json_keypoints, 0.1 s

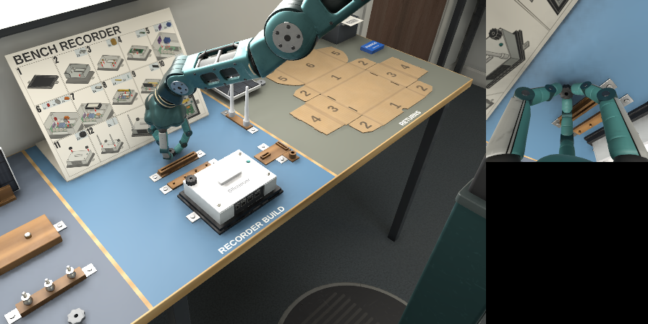R 551 221 816, 0 0 -100, -97 -24 0, 18, tips 0 -18 152, 14 8 152, -15 9 152. Base. Camera -182 643 1486, 56 -51 -65, -67 -74 1
{"arm": {"points": [551.2, 221.2, 935.8, 569.6, 225.5, 815.8, 532.9, 216.4, 815.8], "thumb": [0.0, -17.9, 151.8], "index": [14.4, 8.3, 151.6], "middle": [-14.7, 8.5, 151.7]}, "base": [0.0, 0.0, 0.000]}

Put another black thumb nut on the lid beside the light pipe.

{"arm": {"points": [551.5, 221.2, 935.9, 562.8, 223.8, 815.9, 540.3, 218.3, 815.9], "thumb": [0.0, -9.4, 147.9], "index": [3.4, 2.3, 146.6], "middle": [-3.9, 2.2, 145.9]}, "base": [-0.2, 0.0, 0.000]}
